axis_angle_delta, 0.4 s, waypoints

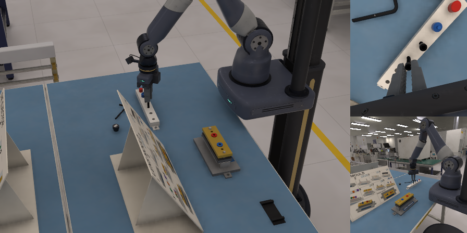R 456 -47 869, 0 0 -100, -56 -83 0, 12. Base. Camera 830 1494 1910, -24 -78 -58, -96 29 1

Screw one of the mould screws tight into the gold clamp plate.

position: -1.7 3.9 3.7; rotation: 0.03 0.03 1.00 5.0; gripper: 0.0
base: 0.0 0.0 0.0
